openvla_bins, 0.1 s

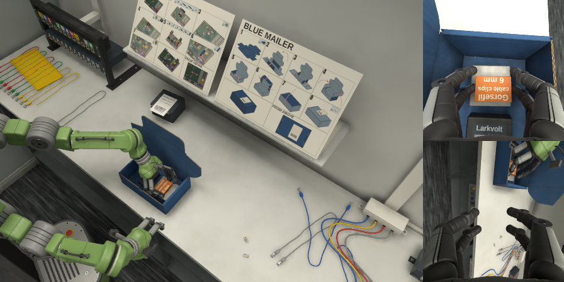R -191 308 1200, 29 -1 96, 35 -93 -11, 48, tips 18 -32 147, 18 32 147, -18 32 146, -18 -32 147. L -185 184 1452, 45 74 50, -57 67 -49, 58, tips 18 37 146, 18 -37 147, -18 -39 147, -18 40 147. Base. Camera 2168, 0 -59 -81

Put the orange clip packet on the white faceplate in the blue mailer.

128 128 128 128 128 128 97 128 128 128 128 128 128 128 128 128 128 128 128 128 128 128 128 128 128 152 128 131 128 128 125 128 128 124 129 128 132 129 128 128 128
